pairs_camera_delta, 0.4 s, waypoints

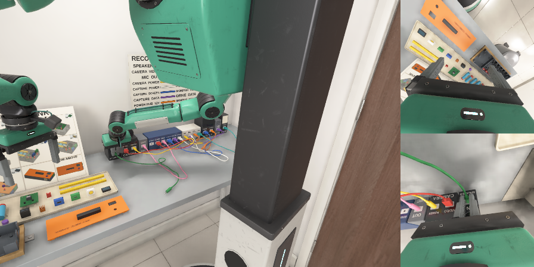R -393 88 1024, -33 64 69, -81 19 -56, 10. L -440 93 588, -6 92 39, -36 34 -87, 110. Base. Camera 548, 5 -92 -39

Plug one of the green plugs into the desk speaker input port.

R: position x=-1 y=-1 z=+1 rotation rx=+0.6 ry=-0.2 rz=+0.6 grip=+15 | L: position x=-1 y=+0 z=+1 rotation rx=-0.1 ry=+0.0 rz=+0.0 | base forward=+1 left=+0 turn_left=+0.0
